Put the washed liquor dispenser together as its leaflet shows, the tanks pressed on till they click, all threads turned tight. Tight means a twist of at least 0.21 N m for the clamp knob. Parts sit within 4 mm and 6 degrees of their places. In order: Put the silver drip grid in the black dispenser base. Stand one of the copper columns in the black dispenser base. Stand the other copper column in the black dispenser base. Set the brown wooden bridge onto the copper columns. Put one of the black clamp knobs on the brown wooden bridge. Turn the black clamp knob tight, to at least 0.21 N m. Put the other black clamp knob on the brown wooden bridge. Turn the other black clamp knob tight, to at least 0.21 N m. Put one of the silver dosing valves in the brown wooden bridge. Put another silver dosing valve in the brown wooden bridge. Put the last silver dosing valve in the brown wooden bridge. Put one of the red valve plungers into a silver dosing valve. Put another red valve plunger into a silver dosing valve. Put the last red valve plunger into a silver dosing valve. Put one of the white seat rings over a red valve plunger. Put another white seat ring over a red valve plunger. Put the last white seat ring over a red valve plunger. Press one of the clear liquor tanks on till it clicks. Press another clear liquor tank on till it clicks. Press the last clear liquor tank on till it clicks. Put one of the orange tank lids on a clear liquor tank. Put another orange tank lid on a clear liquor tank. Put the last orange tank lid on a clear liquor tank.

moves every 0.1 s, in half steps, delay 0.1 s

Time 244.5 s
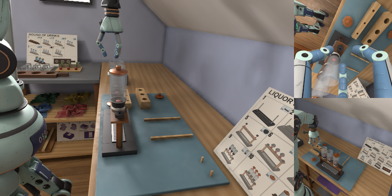C525 R465542451500600499598500519046t500469647i527516647m473515647e402444399

R489614547
R494620533
R494624523
R495624513
R498622504
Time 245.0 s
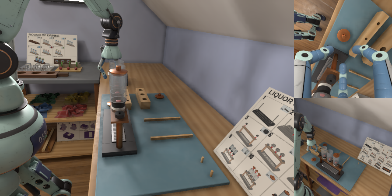C525 R462573462500600499598500519046t500469647i527516647m473515647e416451413

R500606500
R500586498
R500560498
R500538498
R500520500
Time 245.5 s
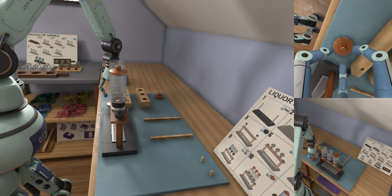C525 R462596462500600500598500519046t500469647i527516647m473515647e427462425

hold
hold
hold
R500512500t500512500i489494500m510494500
R500526500
R502528500t500512500i489493500m511494500
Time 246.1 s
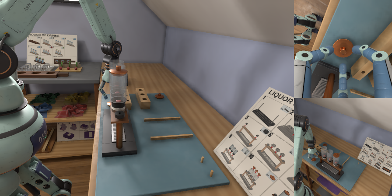C525 R462598462500600500598500519043t500471647i526515647m474515647e429463426

R502520500t500512500i488493499m511494500
R500510500t500502499i496498498m503498499
Rt500506497i492495496m508496496
Rt500502499i498499499m502499499
Rt500506499i494496498m506496498
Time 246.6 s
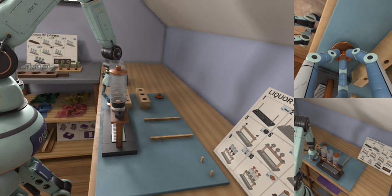C525 R462603462500600500598500519014t500485646i512507646m487507646e431466428

R500496500t500509497i490494495m510494495
R500482500t500510495i487493493m513492493
R500462498t500510495i487493493
R500432496
R502406496m513493493
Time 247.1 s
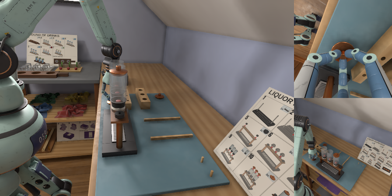C525 R462599462500600500598500519010t500487646i511507646m488507646e429464426

R503390490t500510495i487492492
R504384485
R506382481
R505384475
R507386469
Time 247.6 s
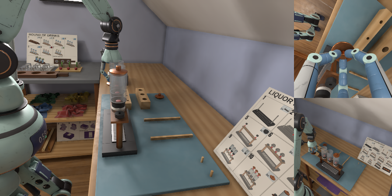C525 R463570459501600500598499519010t500487646i511506646m489507646e415451412

R510388465
R513392456
R516396444
R518408430
R521422417
